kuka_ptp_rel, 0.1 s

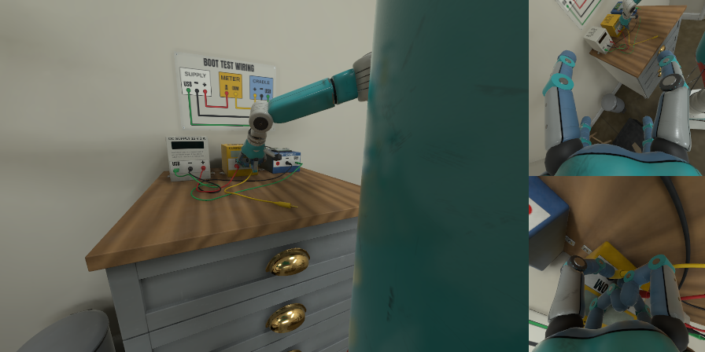R joints 61 94 -72 97 60 -56 -18, 519 -606 39, 49 -39 -78, 62 79 0, 10, tips 0 -13 111, 15 0 73, 0 10 110, 4 0 73. L joints 87 58 -15 106 -68 86 -65, 384 127 428, 26 -79 -55, -87 -45 23, 126, tips 0 73 123, 73 0 123, 0 -73 123, -73 0 123. Torso joints 406. Base. Head -58 13. Camera 127 -79 156, 52 -83 -23, -85 -53 0

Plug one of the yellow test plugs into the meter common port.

R: PTP_REL {A1 -0.07, A2 0.02, A3 -0.02, A4 -0.15, A5 0.07, A6 0.16, A7 -0.13}
R: GRIP(20.1)
R: SET_thumb({thumb_x 0.0, thumb_y -1.4, thumb_z -0.2})
R: SET_index({index_x 11.6, index_y 0.0, index_z -11.8})
R: SET_middle({middle_x 0.0, middle_y -1.4, middle_z 0.1})
R: SET_ring({ring_x -7.4, ring_y 0.0, ring_z -7.0})
